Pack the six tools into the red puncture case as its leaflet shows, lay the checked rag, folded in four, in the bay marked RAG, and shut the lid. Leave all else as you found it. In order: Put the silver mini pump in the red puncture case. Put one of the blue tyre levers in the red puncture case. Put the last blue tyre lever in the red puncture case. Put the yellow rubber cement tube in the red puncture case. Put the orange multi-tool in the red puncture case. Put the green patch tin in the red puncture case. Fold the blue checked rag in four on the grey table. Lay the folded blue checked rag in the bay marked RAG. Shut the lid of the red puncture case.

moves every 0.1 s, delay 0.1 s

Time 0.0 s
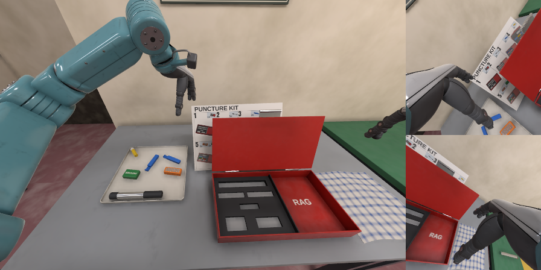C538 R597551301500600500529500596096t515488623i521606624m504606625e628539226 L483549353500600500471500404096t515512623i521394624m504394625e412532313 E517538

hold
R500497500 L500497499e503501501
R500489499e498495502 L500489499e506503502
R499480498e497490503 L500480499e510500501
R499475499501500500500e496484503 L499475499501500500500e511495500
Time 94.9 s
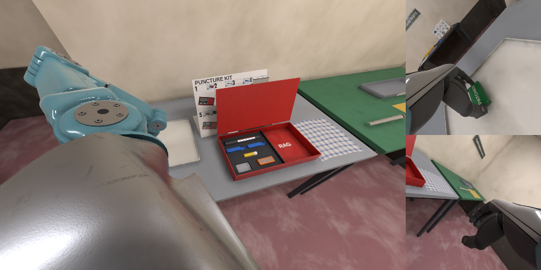C549 R632602243527594521573466559037t515521624i521573625m504573625e593562145 L427640348500600500599500512039t515489624i515416626m506456572e409539332 E557549

L500487500t501478497i502522497m500500497
L501475499m500500497
L508465498500499500500m500500497
L519461496m500500497
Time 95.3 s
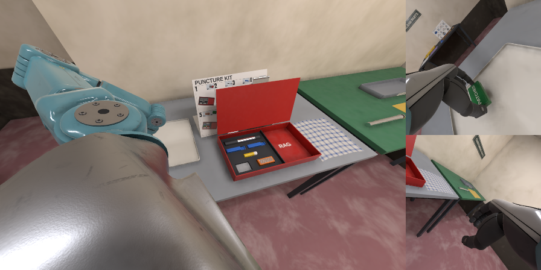C549 R632602243527594522573466559037t515521624i521573625m504573625e593562145 L427632348500600500599500512038t515489624i516416626m506456569e406537328 E557549

L534470493500499500500e504504505
L547482490500498500500m500500497e519512522
L554490489e531514533
L555493489499498500500
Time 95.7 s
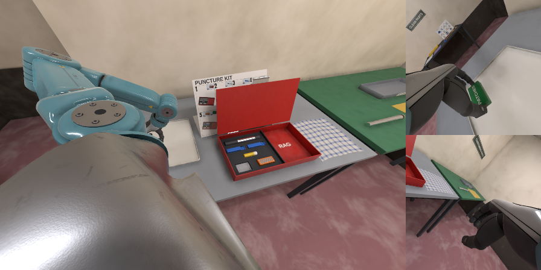C549 R632602243527594521573466559037t515521624i521573625m504573625e593563145 L443621345500600501599499514038t515489624i516416626m506456565e408538330 E557549

L555495488499498500500t502478497m500499498
L555496488500498500500
L555497488500498500500
L555497488499498499500
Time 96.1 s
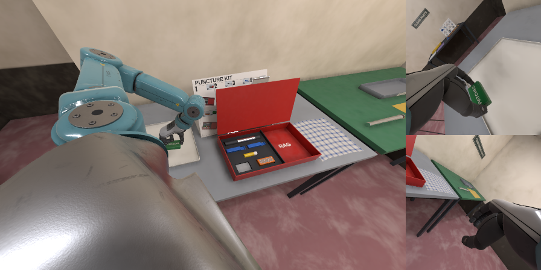C549 R632603243527594521573466559037t515521624i521573625m504573625e593563145 L467619340500600501599500517038t515489625i516416626m506455563e426543345 E557549

L554496488499498499500
L554496489500498500500
L554497489500498500500
L555497488500498499500e556501505
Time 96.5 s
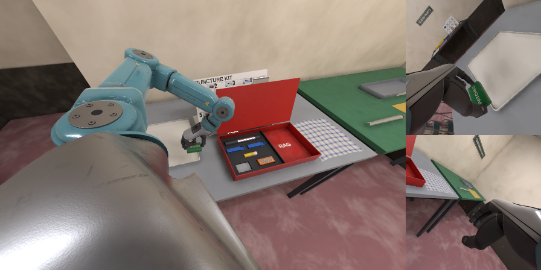C549 R632603243527594521573466559037t515521624i521573625m504573625e593562145 L490617335500600500598500520038t515489625i516416626m506455563e450545354 E557549

L554496488500498499500
L554496488500498500500
L554497488499498500500
L554498488500498499500
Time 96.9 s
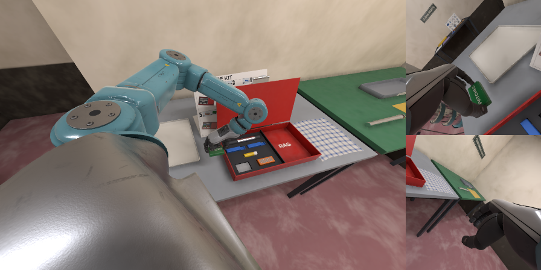C549 R632602243527594521573466559037t515521624i521573625m504573625e593562145 L514616329499600500597501523038t515489625i516416626m506455563e474546354 E557549

L554499489500498499500
L553502488500498499500e550498480
L545512490500498499500e544498479
L535523493e534507480
